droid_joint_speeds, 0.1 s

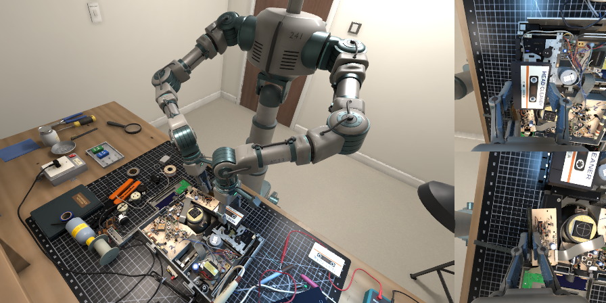R joints 53 27 -76 87 73 -65 -41, 465 -23 62, -4 42 -91, 100 7 0, 8. L joints 75 19 -98 72 79 -82 -41, 525 113 98, -8 14 -99, 99 -12 -10, 63. Torso joints 477. Base. Camera 915 268 710, -68 -34 -65, -52 85 10

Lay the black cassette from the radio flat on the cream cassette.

[0.01, 0.01, 0.01, 0.02, 0.01, -0.02, 0.01, 0.94, 0.08, 0.78, -0.06, 0.77, -0.10, 0.23, 0.03, 0.43, -0.010, 0.000, 0.000, 0.00]
